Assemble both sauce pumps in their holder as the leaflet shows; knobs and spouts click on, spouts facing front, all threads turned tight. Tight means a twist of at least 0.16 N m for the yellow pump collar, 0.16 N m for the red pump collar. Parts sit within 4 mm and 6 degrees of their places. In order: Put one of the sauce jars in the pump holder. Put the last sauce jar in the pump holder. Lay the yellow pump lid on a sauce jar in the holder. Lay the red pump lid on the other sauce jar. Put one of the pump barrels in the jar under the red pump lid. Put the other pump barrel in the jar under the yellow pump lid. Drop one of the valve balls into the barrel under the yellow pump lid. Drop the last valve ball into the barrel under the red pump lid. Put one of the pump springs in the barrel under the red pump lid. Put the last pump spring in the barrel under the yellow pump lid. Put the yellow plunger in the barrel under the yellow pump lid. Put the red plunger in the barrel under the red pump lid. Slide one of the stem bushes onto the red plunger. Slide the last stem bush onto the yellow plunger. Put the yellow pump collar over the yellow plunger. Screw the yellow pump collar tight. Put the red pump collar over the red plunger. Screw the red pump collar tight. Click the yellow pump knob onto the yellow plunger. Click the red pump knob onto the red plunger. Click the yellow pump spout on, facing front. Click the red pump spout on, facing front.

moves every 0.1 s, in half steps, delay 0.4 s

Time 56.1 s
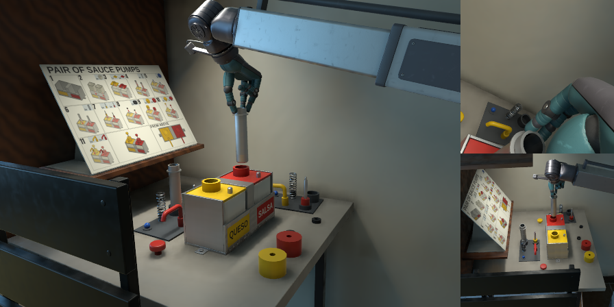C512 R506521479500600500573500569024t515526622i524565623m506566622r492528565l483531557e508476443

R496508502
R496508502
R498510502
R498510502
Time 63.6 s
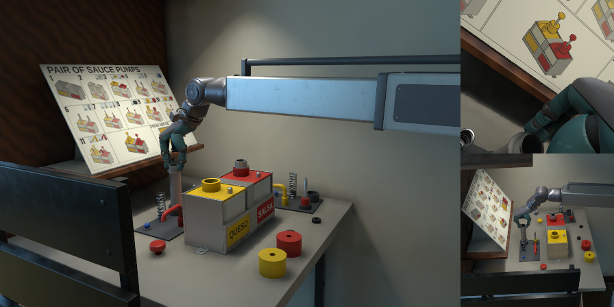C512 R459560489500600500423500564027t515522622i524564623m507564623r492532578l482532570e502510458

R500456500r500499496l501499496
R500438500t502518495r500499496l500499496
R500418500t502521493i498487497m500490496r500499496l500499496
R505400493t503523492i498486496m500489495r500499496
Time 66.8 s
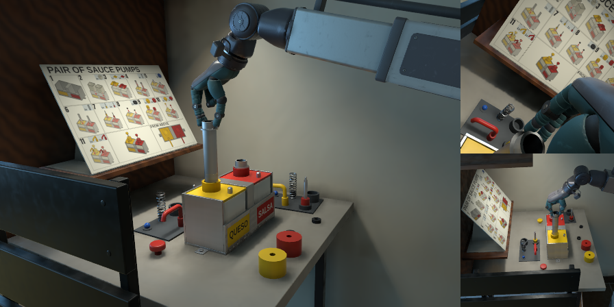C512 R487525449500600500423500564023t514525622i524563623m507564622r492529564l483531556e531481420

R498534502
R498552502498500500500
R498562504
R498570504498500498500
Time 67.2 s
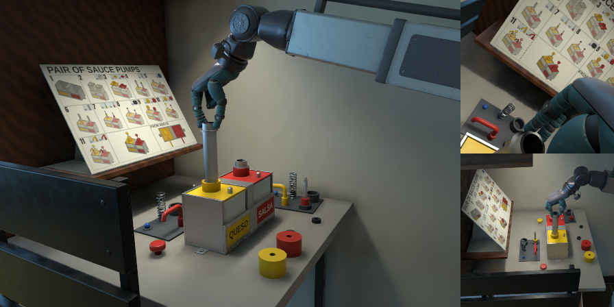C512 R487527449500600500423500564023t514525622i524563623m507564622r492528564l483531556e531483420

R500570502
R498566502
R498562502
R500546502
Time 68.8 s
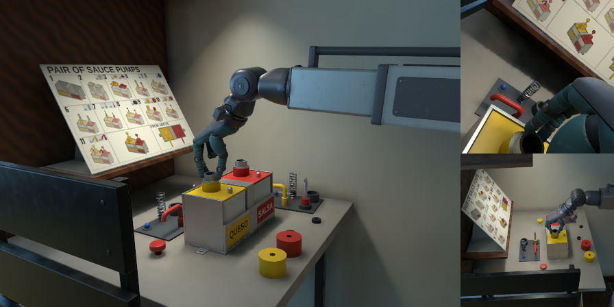C512 R486556450501600498422502563027t515523622i525565623m507565623r492528564l481531556e531506422

R494438501i499509500m500508500l500501509
R486420503502500498500t500498500i499506500r500502509l500500507
R457442515506496495500t500501500r500501506l500501509
R426486524507494493500t500502500r500501504l500501505
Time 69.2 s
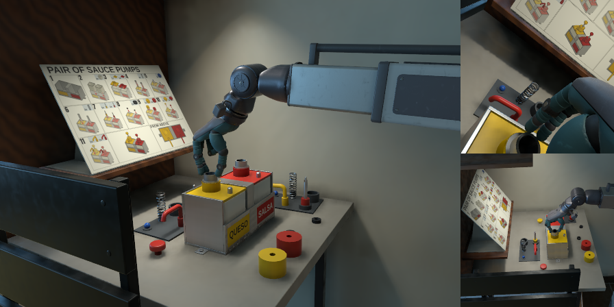C512 R486553450500600498422502563030t515522622i525567623m507568623r492528564l482531556e531505422

R416536525509492493500r500501503l500502504
R418572525510492495500r500501503l501501502
R422588522510494495500r499501503l501501502
R424592522510494495500r499501503
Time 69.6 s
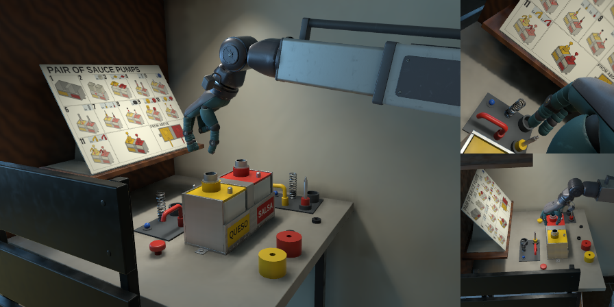C512 R478541453504600501421502562040t515519622i524575623m507575623r492530573l482531566e521493424

R426592522510492497500l500500502
R428592522512492497500
R432588521510494497500
R440580518508494497500l500500501
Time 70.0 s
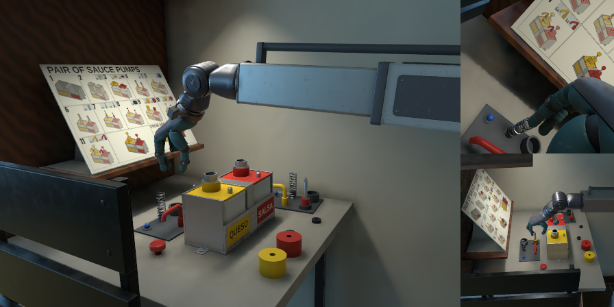C512 R462556457508599508419502558040t515520622i524575623m507575623r491531576l482532568e507504427

R461560512506496497500
R482542504504498500500
R496522502
hold
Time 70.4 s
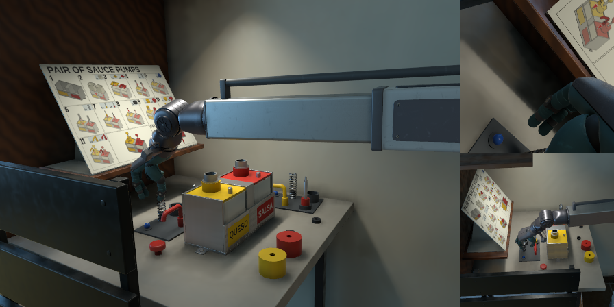C512 R447575462511598515416501554040t515520622i524575623m507575623r491531578l482532570e491521430

hold
hold
R502510500t500504500i500495500m500497500
R502524500t500505500m500495500
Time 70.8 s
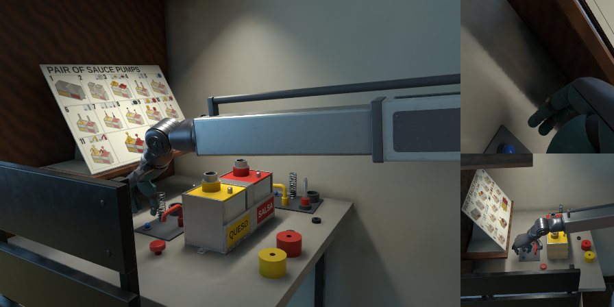C512 R443582463511598518415500553040t515520622i524575623m507575623r491531578l481532570e485530431

R500538500t500505500
R500544500i500497500m500499500
R500534502t501510498i499494499m499496499r500499497l501500498
R500518502t499500500i500499500m499500500r500500499l501500501
R502508500t499499500i500502500
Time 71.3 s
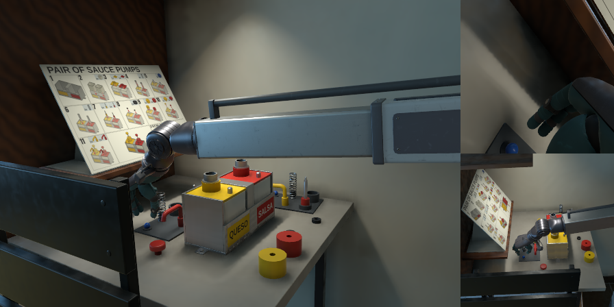C512 R444586463511598518415500553032t515523622i524571623m507571623r491531578l481532570e485534431

Rm500501501r500500501
hold
hold
Rt500501500i501499500m501498500
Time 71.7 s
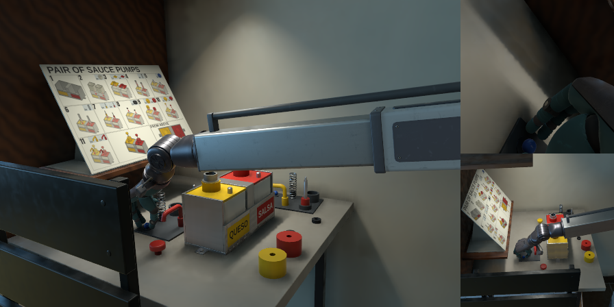C512 R444592463511598518415500553025t515528621i523567623m506569622r491531577l482532569e485538431

Rt500505500i500496500m500495500
Rm500494500
Rt500504500i500495500m500494500
R500500502t500504501i500495500m500494500
Rt500503500i500494499m500494499
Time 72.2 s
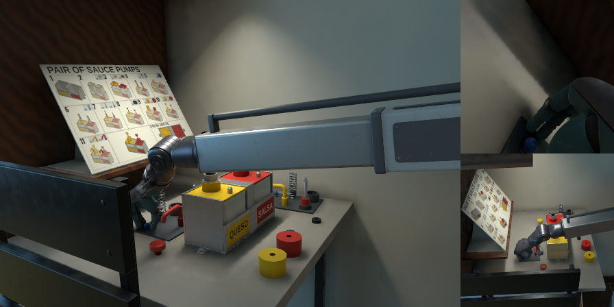C512 R444592463511598518415500553025t515527622i524568623m506568623r491531579l482532570e486538431

Rt500504500i500494499m500494500
Rt500505500m500495500
Rt500499500m500501500
Rt500499499i500497499m500501499
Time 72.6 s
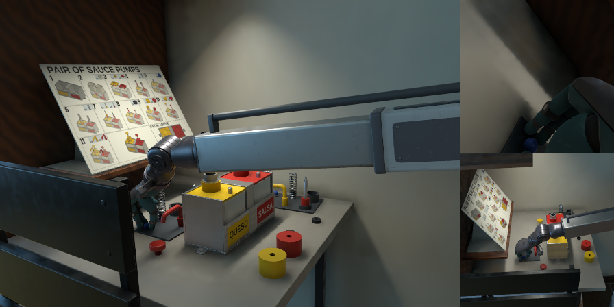C512 R444592463511598518415500553013t515532622i524562623m506560623r491531579l482532570e485538431

Ri500495499
Rt500504499i500499500m500497499r500500499
R500498500t501508499m500496499r500499496l501500498
R500484500i499500500l501500497
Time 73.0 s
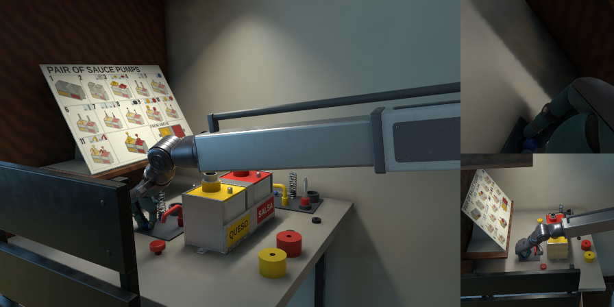C512 R444592463511598518415500553011t515533623i524559622m506559624r491531579l482532570e485538431

R500462502t501506499i499498500r500499496l501499497
R502430502r500499496l501500497
R508400501498500500500t500505498r500499496l501500497
R522384498496500502500r500499496
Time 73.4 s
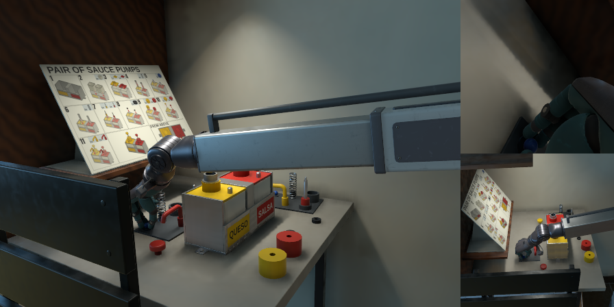C512 R444591463511598518415500553009t515534622i524558622m506558623r491531577l482532568e485537431

R538382496492500505500
R567398489489500507500
R594420480485500508500r500500497l501500500
R612440472485500508500m500496498
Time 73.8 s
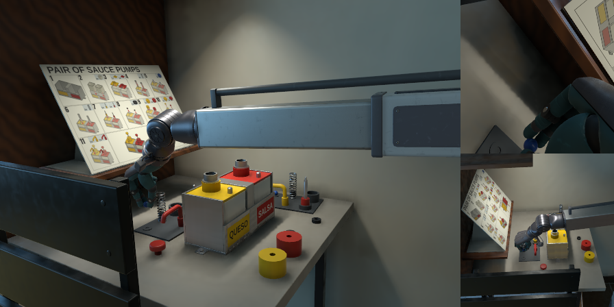C512 R446571463510598516415500553009t515534622i524558622m506558623r491530573l483531564e488520431

R615452464487500507500l501500499
R612458460488500505500r500500497
R603468463490500503500t500506498m500497499
R572492474
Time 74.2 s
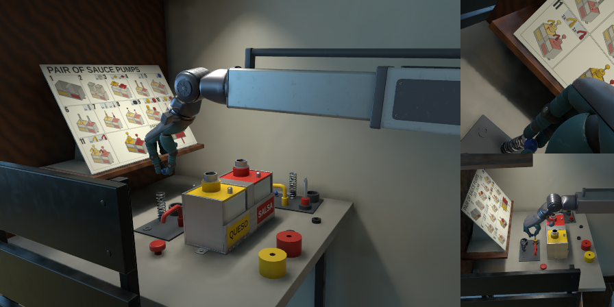C512 R464552458504600507415500553009t515534622i524558622m506558623r492530571l483531563e509503430

R537514486496500500500
R514516497
hold
hold
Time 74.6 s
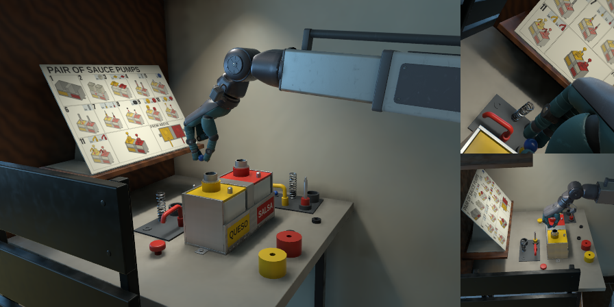C512 R485545450500600501415499553009t515534622i523558622m507558623r492529570l483531562e531498423

hold
R500508500
R500514500
R498516500
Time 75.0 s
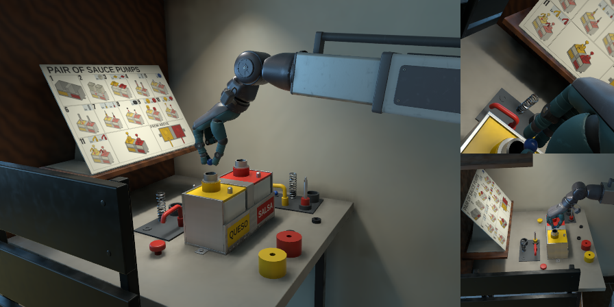C512 R487547449500600500415500553009t515534622i523558622m507558623r492529570l483531562e533500423

R498514500t500505499r500500499l500500502
R500508500
hold
hold
hold
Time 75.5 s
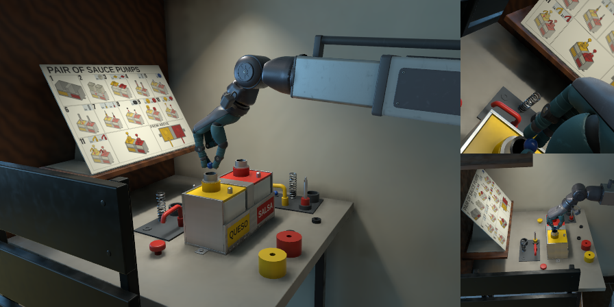C512 R487550449500600500415500553009t515534622i523558622m507558623r492529570l483531562e533502423

Rt500503499i500499500m500498499r499500500l501500500
Rt500500499i500499500m500499500r499500500l500500499
R498500502500502500500t500499500i500501500m500501500r500500499l500501500
Rr501500500l500500501
R500500500500502500500t500499500i500502500m500502500l500500501
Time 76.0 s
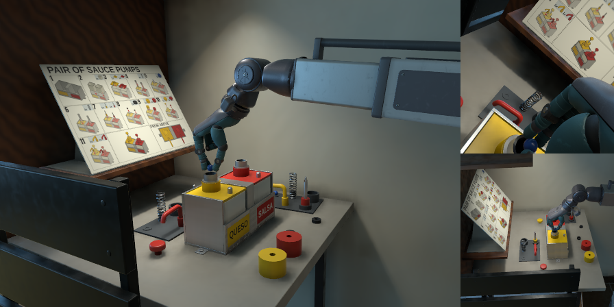C512 R487551449500600500415500553009t515533622i524558622m507558623r492529570l482531563e533503423

R500498500t500499500i500502500m500502500
R500486502t500496500i500505501m500505500
R500468502500496500500t500494500i500508501m500508500r499501503l501501504
R500436502t500496500r499501505l501501505
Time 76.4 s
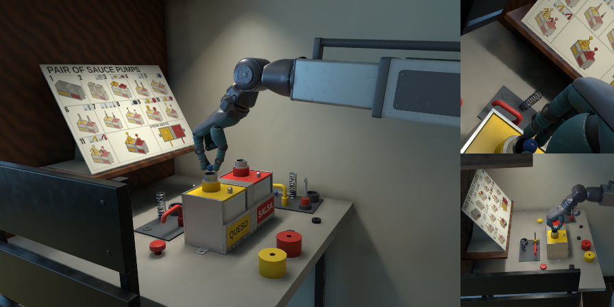C512 R487551449500600500416500553012t515532622i524559622m507559623r492530570l482531563e533503423

R503410508500500500500i500504500r499501503l500501502
R517410530500506500500r500501503l500501502
R532428555502512498500r500501503l500501502
R546478574502516498500l500501504
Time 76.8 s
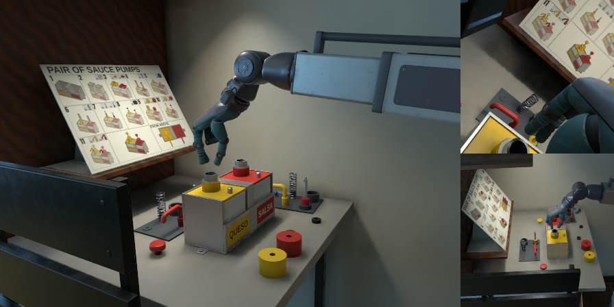C512 R487543449500600500415500552025t515527622i524566623m507567623r492530573l482531566e533496423

R553530585502518498500
R555560587504518498500
R553568585504518498500
R553572585504518498500
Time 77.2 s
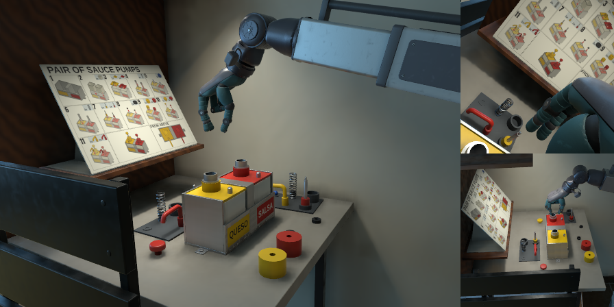C512 R494529459501600501419500559026t515526622i524568623m507568623r492531577l482532569e537484430

R551572583504518496500
R551572583504518496500
R553572583504518498500
R553570583504518498500
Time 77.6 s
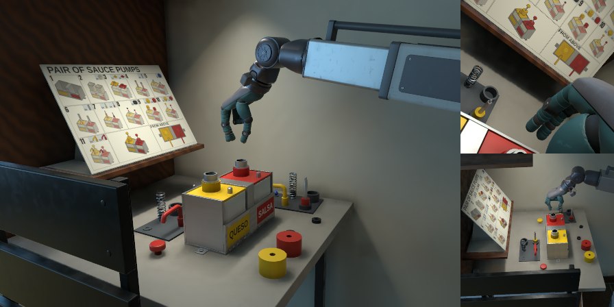C512 R506543478503600503428500569026t515526622i524568623m507568623r492532578l482533570e545496442

R551570583504518496500
R551570583504516496500
R551570581502516498500
R548568577502518498500
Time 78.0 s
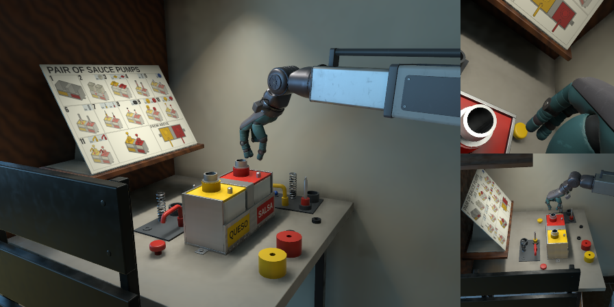C512 R517557494505600504437500577026t515526622i524568623m507568623r492532578l482533570e550506452

R544562570504516496500
R527550545504510498500
R512536521
R503518506
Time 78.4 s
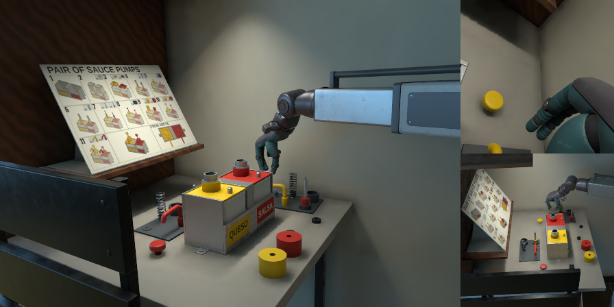C512 R530574514508600504449501586026t515526622i524568623m507568623r492532578l482533570e557522469

hold
hold
hold
R498500500
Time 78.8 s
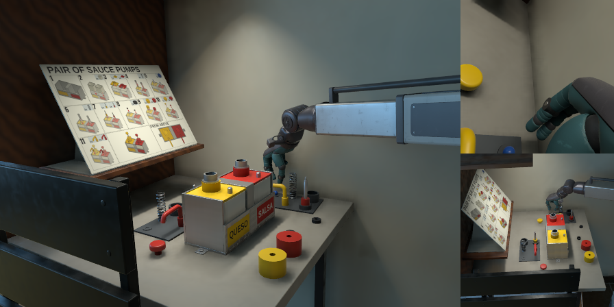C512 R534582520509600505453500588026t515526622i524568623m507568623r492532578l482533570e559528474

hold
R496502500
hold
R498500498
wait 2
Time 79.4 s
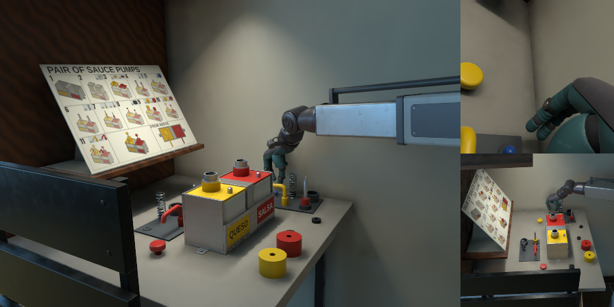C512 R534582520509599505453500588026t515526622i524568623m507568623r492532578l482533570e559529474

R498512500
R498526500
R498538500
R498542500
R500534500
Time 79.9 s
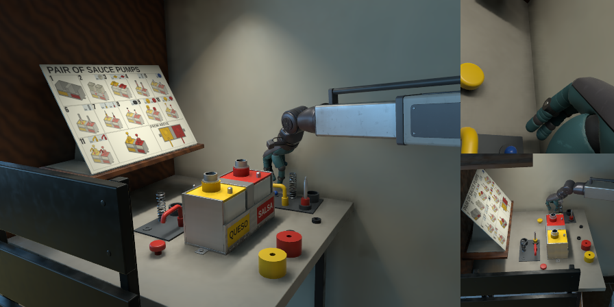C512 R534583520509599505453500588026t515526622i524568623m507568623r492532578l482533570e559530473

R500520500
hold
Rt501501500
R498504500
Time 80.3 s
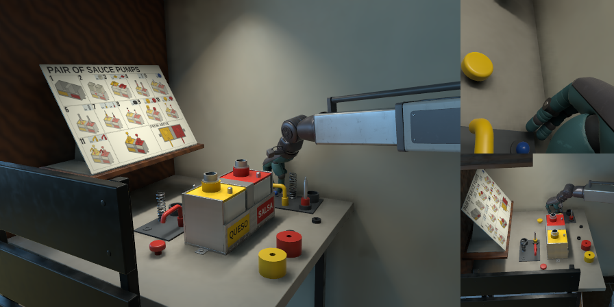C512 R534591520509599505453500588026t515526622i524568623m507568623r492532578l482533570e559537474

hold
Rt501503500i500498500m500497500
Rt501506500i500494500m500494500
hold
Rt501506499i500494499m500494499
Rt501507499i500495499m500494500
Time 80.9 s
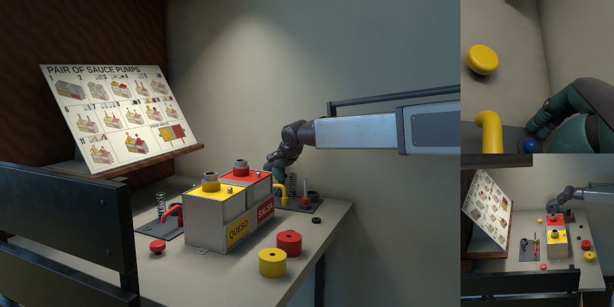C512 R534592520509599505453500588025t514527622i524567623m507568623r492532578l482533570e558538474

Rt501508499m500495500
Ri500499500m499495500
Rt501508499
Rt501508499i500499500m500500499
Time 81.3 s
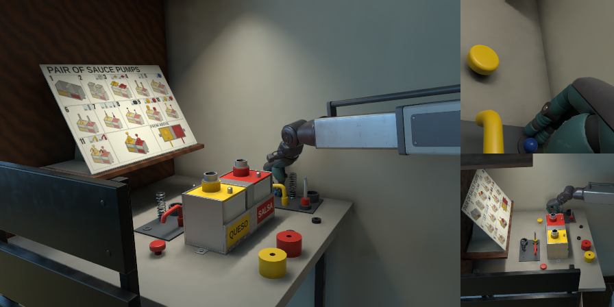C512 R534592520509599505453500588016t514529623i524560622m507560623r492532578l482533570e558537474

Rt501503499i500496499
Ri500495499
Rt501507498i500499500m500497499l501500500
R498502500t501510497i499499500m500496499r500499496l501499497
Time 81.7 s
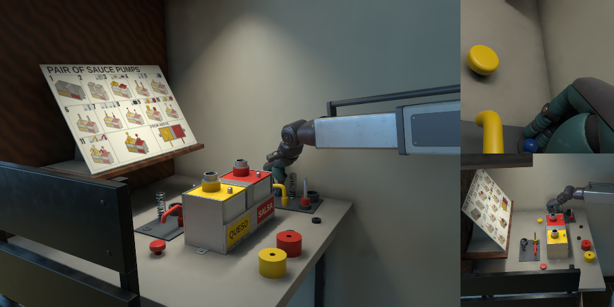C512 R534592520509599505453500588011t514532623i524559622m506557623r492532578l482533570e558537474

R498488500l501499496
R492468497r500499496l501499496
R470440481498500502500t501507498i499497499r500499496l501499496
R448420465r500499496
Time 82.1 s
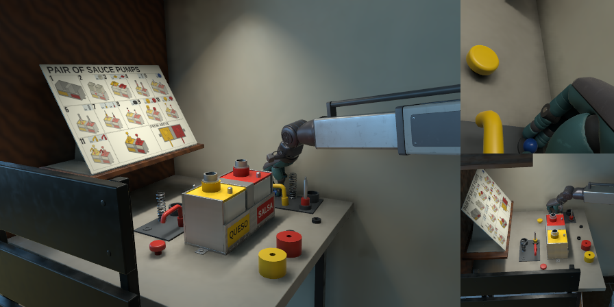C512 R534592520509599505453500588009t514533622i524558622m507557623r492531577l482532570e558537474

R435410453498500504500
R432408443496500504500r500500496l501500499
R437406434496500504500
R442408428497500506500
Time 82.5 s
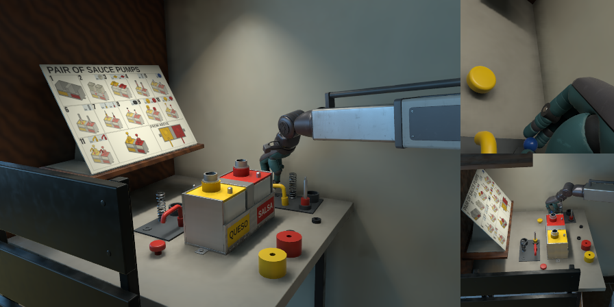C512 R528580516508600504453500588009t515534622i524559622m507558623r492530572l483531564e554527470

R453410419497500506500
R462416411496500504500
R468432409496500504500
R473452414496500504500
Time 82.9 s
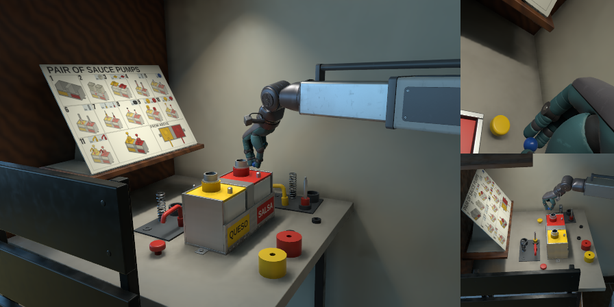C512 R514560502504600502453500588009t515534622i524559622m507558623r492530570l483531563e544510458

R484490443
R494524479
R498524496
R500510502
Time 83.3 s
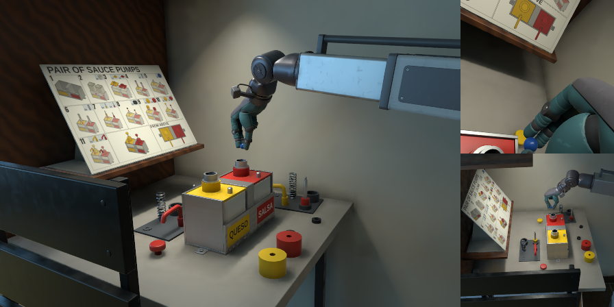C512 R506544482501600501453500588009t515534622i524559622m507558623r492530570l483531562e540497442

Rm499495498
hold
hold
hold
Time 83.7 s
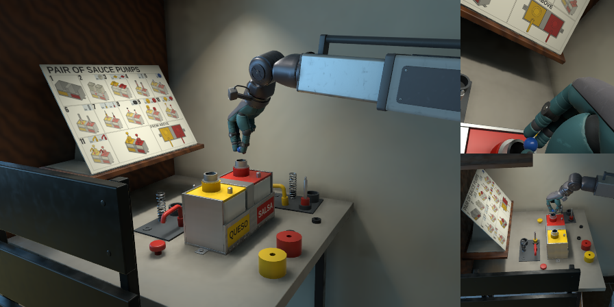C512 R505548479501600500453500588009t515534622i524559622m507558623r492530570l483531562e540500439

R500510502
R500518502
R500518502
R500516500
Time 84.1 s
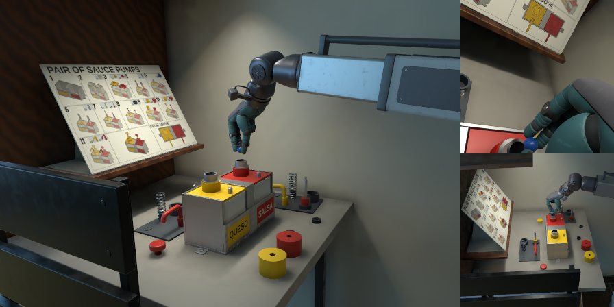C512 R505548479500600500453500588009t515534622i523559622m506557623r492530570l483531562e540500439

R500510500
hold
hold
Rt500505499i500498500m500497499
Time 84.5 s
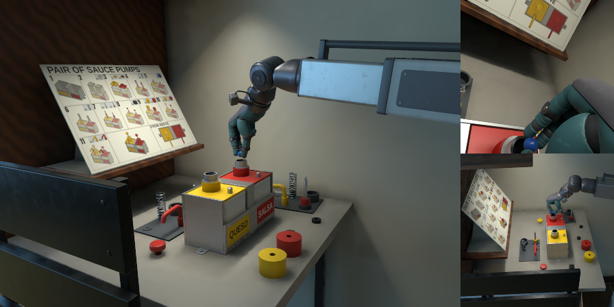C512 R506551479500600500453500588009t515534622i523559622m506557623r492530570l483531562e540502439

R498500500500502500500t500502500i500499500m500499500r500500499
Rt500499500i500501500m500501500r500500501l500500501
R500500500500502500500i500501500r499500500l499500500
R500500502i500501500m500501500r500500499l500500499
R500498502500502500500t500499500i500501500m500501500r500500499l501500500
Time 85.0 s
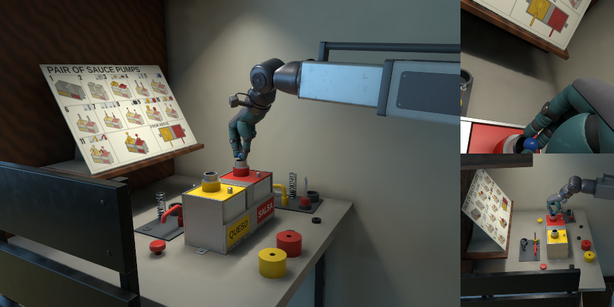C512 R506552479500600500453500588009t515534622i524559622m506557623r492530570l483531562e540503439

R505490506t500497500i500503500m500503500l501500500
R513486513t500494500i500508500m500509500r500500502l500501502
R540502536500512500500t500492500i500513501m500512500r500501503l500501504
R567522559500524500500t500493499i500511500m500511500l500501504
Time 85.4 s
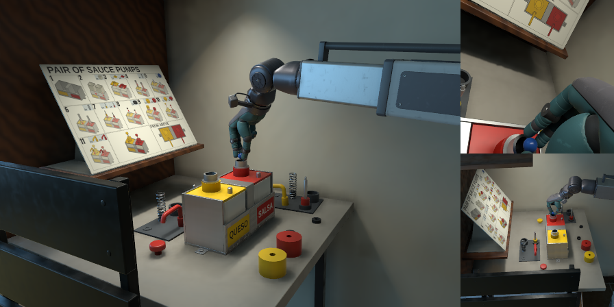C512 R506551479500600500455500589012t515532623i524560622m506558623r492530570l482531562e540503439

R584534573500530500500r499501503
R589538577500534500500i500502500r499501503l500501502
R589538577500534500500i500499500l500501502
R588538575500534500500r500500502l500501502
